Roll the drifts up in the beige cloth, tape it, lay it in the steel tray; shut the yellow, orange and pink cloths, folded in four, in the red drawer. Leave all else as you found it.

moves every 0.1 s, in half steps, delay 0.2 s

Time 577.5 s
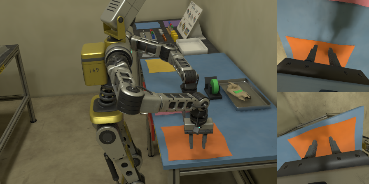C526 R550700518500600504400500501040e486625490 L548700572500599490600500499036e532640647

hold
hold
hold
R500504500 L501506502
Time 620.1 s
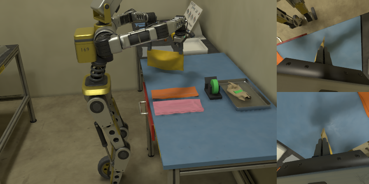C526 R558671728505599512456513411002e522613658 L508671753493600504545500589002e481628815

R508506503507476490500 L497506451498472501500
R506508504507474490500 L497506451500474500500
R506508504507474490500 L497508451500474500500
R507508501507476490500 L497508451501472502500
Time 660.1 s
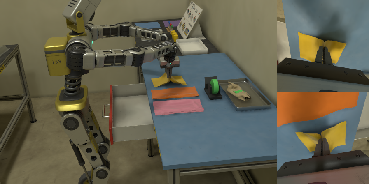C526 R535694694499597523400500493003e488636628 L534694715501600491600500507004e470634753

R500498500
hold
hold
R500488500 L500488500
R498474501 L500474500
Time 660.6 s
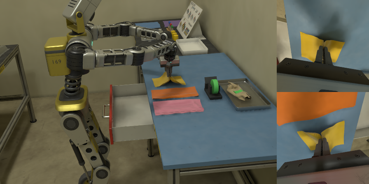C526 R535693694498597524400500493003e488635627 L534693715501600491600500507004e470633753

R497462499 L498460501e500476504
R497456499 L496454500
R498450501 L497452499
R496452500 L496452500
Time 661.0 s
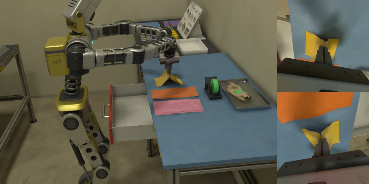C526 R535686694499597524400500493003e489631626 L533686715501600491600499507004e470629754

R488456497 L488456497
R478460495 L480460494
R472462491 L472464491
R468468488 L467466491
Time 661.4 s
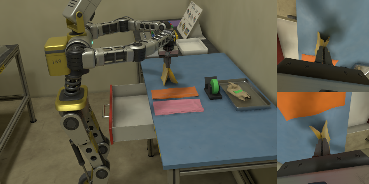C526 R532676694499597524400500493003e491627622 L531676714501600491600500507004e468626756

R462480489 L462478489
R455492488e510496464 L456492487
R452500487498500501500e508496465 L454500486
R454502486496500502500 L452502487498500501500
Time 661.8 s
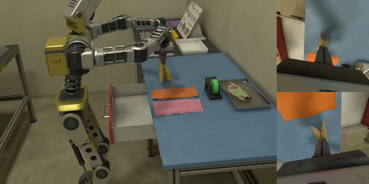C526 R524671691499597523400500493003e493626614 L523671712501600491600499507004e465624760

R454502486 L452502487
R452498487498500501500 L454500486e483494517
R451502485496500500500 L453502484498500501500
R454502486 L452502487
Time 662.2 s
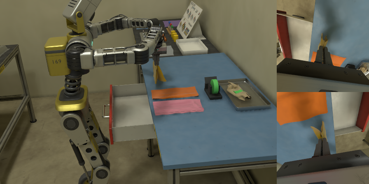C526 R514672688499598522400500493003e494626607 L513672709501600491600499507004e461624764

R454502486 L452504487
R455506488498498501500 L455506488
R458518491 L460516490
R463530497498500501500 L465530496
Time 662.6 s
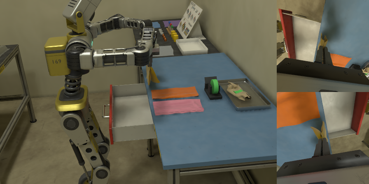C526 R504672685499598520400500493003e495627603 L502673706501599490600499507004e457625767

R466536498 L466536498
R471538498 L469538499
R479542497 L479540497
R488546499e498516496 L488546499
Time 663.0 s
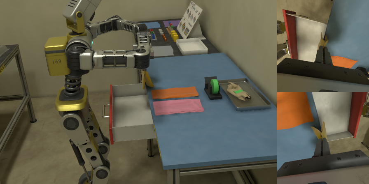C526 R497678685499598519400500493003e495629602 L496678705501599490600500507004e454627769

R496546500 L496548500498500501500
R498548501 L496548502
R497550499 L498550501
R498548501 L500548500
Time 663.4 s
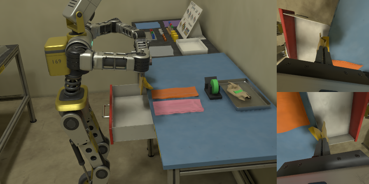C526 R495688684499598519400500493003e494633602 L493688705500599489600500507004e453631770

R500544500 L500544500e501510497
R498540501 L498540501
R499532498 L497530499
R497522499 L497522499
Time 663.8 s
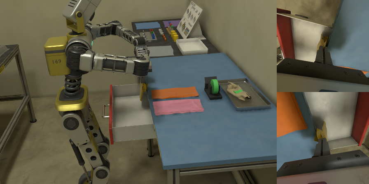C526 R495698684499598519400500493003e493639602 L493698705501599489600500507004e452634770

R500510500 L500512500
hold
hold
hold
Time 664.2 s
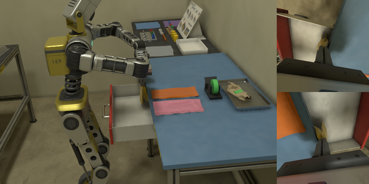C526 R495702684499598519400500493003e493641602 L493702705501599489600500507004e452636769

R500502500
R497508499 L498506501
R497514499 L497514499
R496522500 L496524500
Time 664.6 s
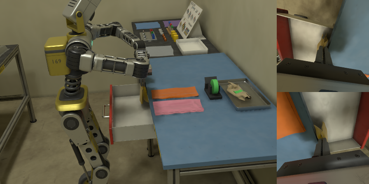C526 R495702684499598519400500493003e493642602 L493702705501599489600500507004e452636769

R494526501 L493528499
R488526499 L488526499
R484524499 L484522499
R479522499 L479520499
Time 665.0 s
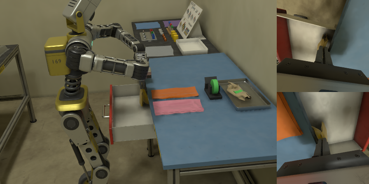C526 R493708684499598519400500493003e492645602 L491708705501599489600500507004e452639769

R478520499 L478520499
R477518498499500503500 L476520500501500502500
R477516498 L475518498
R475516498 L477516498
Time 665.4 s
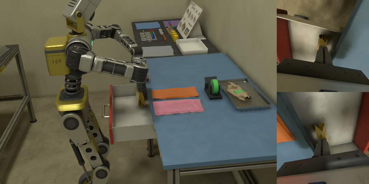C526 R488712684498598519400499493003e491647602 L487713705500599489600501507004e450640770

R475518498501500502500 L477516498499500503500
R475518498500500504500 L475518498
R477518498 L476520500500500504500
R478520499500500504500 L476520500500500504500
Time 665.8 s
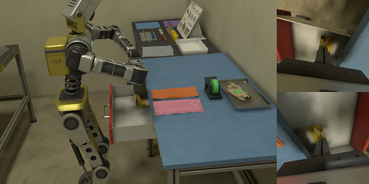C526 R483716683496598519400498493003e490650602 L482716704499599489600502507004e448642771

R478520499e497508504 L478518499500500504500
R475520498500500504500 L477518498500500504500
R475518498500500504500 L477520498500500504500
R475518498500500504500 L477520498500500504500
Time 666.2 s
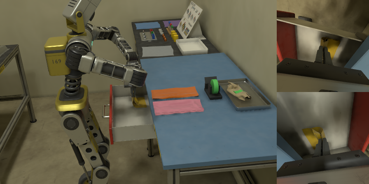C526 R479720683494598519400495493003e489652602 L477720704496599489600505507004e447644771

R478520499500500504500 L477520498500500504500
R478520499500500504500 L475518498500500504500
R478520499 L478518499
R477518498500500504500 L478520499500500504500e498502501
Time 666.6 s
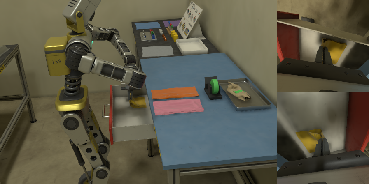C526 R473725683491598519401492493003e488656603 L471725703492599489599508507004e446646771

R477520498 L478520499500500504500
R479520497500500504500 L478520499500500504500
R477520498500500504500 L475520498
R479518499500500504500 L479518499499500503500
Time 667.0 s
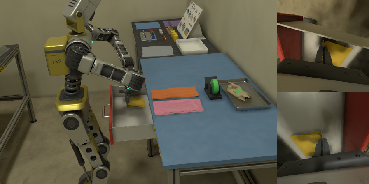C526 R468729683488598518401489493003e486659603 L467729703490599489599511507004e445647770

R482516500 L481516498500500504500
R484512499499500503500 L487512500
R488508499 L488508499
R495506498
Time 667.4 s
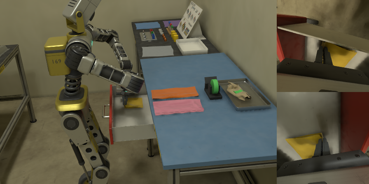C526 R464732682486597518401487493003e485661603 L463732703487599489599513507004e445649770

hold
hold
R500502500500500500510 L500500500500500500510
R500502500500500500507 L500498500500500500506
R500500500500500500510 L500498500500500500509
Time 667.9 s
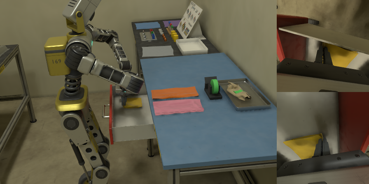C526 R463732682485597518401486493003e484661603 L462733703487599489599513507004e444649770

R500496500 L500496500
hold
R502498499
hold
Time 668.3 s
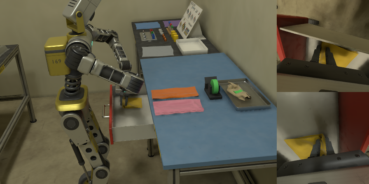C526 R463732682485597518401486493018e484661603 L462732703487599489599513507019e444649770

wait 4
R496500500 L497500499
R491500500 L493500499
R487500500499500498500 L487500500499500498500
R487500500 L485500500
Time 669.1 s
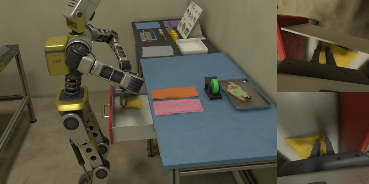C526 R463732682485597518401486493018e484661603 L462732703487599489599513507019e444649770

R484500499 L484498499
R482498500502500499500 L486498498
R484498499 L484498499
R486498498 L485496500
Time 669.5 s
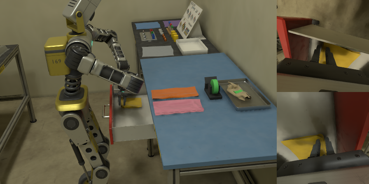C526 R460732682486597518401487493018e484662604 L458732703488599488599512507019e442649771

R491492500 L491492500
R496486500500500500503 L496488500
R498484501 L497486499
R498488501 L498486501
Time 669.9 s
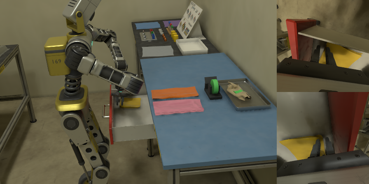C526 R457731682487597519401488493018e484662604 L456731702488599488599513507019e441649772

R500490500 L500490500
R500492500 L500492500
hold
hold
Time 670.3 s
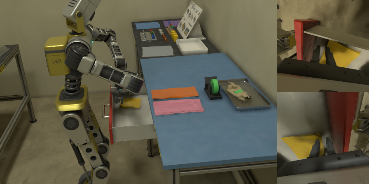C526 R457728682487597519401488493021e484661604 L455728703488599488599513507019e441648773

hold
R504484498499498498503 L504486498501500497505
R508468494498498496507e513476500 L510468498500500496510
R514454491497500495500e519468498 L514454498500500496500
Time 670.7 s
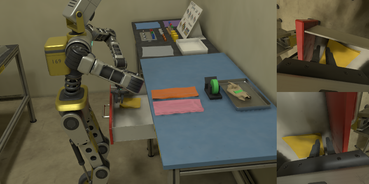C526 R457728682487597518401488493021e485660604 L455728703488599488599512507020e441647773

R516446492497500495505e518466496 L514446498500500496504
R518442492497500495500 L518442496502500495500
R521442488499500494500 L522442494501500493500
R526446485497500495500 L526446490499500494500
